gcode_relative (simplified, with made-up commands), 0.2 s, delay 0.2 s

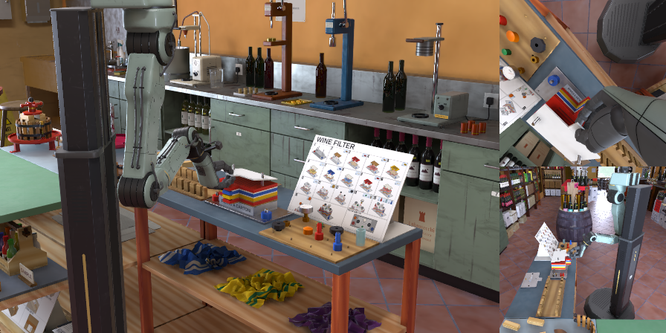R 284 353 143, 59 78 -20, -11 -17 -98, 0, tips 20 48 147, 30 68 149, 8 67 149, -13 52 67. Base. Camera 353 -1784 763, 0 96 -27, 100 0 -1

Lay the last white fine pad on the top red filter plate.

G91 G1 X-3.7 Y-3.7 Z-1.1 A0.0 B0.0 C0.0 S2.2
